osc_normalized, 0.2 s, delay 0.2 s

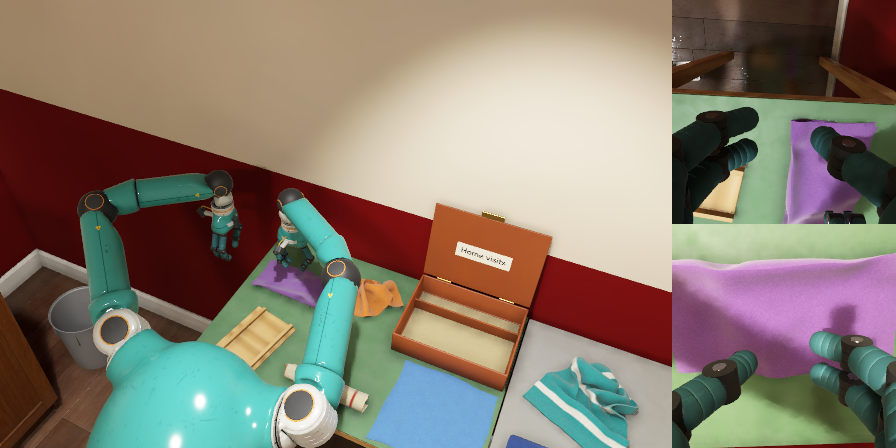R 599 70 89, 0 0 -100, 0 100 0, 33, tips 0 -26 146, 12 24 146, -12 25 147. L 524 236 146, 1 0 -100, 100 0 1, 34, tips 0 26 146, 12 -24 147, -12 -25 147. Base. Camera -461 -559 1336, 68 32 -66, 43 -90 0

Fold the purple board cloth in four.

[0.001, -0.013, -0.143, 0.000, 0.000, 0.000, 0.47, 0.000, 0.000, 0.000, 0.000, 0.000, 0.000, 0.000, 0.000, 0.000, 0.000, 0.000, 0.000, 0.000, 0.000, 0.000, 0.46, 0.000, 0.000, 0.000, 0.000, 0.000, 0.000, 0.000, 0.000, 0.000, 0.000, 0.000, 0.000]
